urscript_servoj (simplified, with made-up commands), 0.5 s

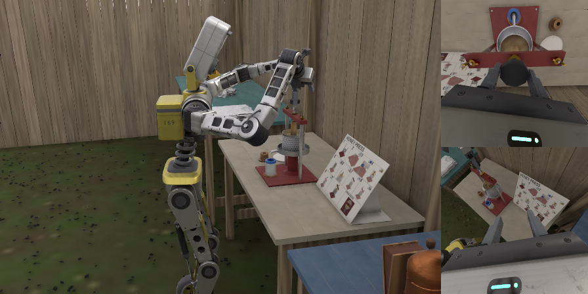R joints 88 47 -36 93 -78 95 -9, 477 -188 584, 38 65 -66, 87 -50 0, 52. L joints 104 45 -88 66 -85 105 -162, 531 331 406, -1 0 -100, 7 100 0, 55. Torso joints 471. Base. Camera 152 -1862 946, 0 94 -33, 100 -1 -3
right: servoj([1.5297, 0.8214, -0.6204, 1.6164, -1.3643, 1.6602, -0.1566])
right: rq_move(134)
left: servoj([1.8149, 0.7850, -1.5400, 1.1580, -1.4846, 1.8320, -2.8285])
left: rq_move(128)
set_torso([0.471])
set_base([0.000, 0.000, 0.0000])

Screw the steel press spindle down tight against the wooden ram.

left: servoj([1.8138, 0.7899, -1.5367, 1.1605, -1.4830, 1.8258, -2.8250])
left: rq_move(102)
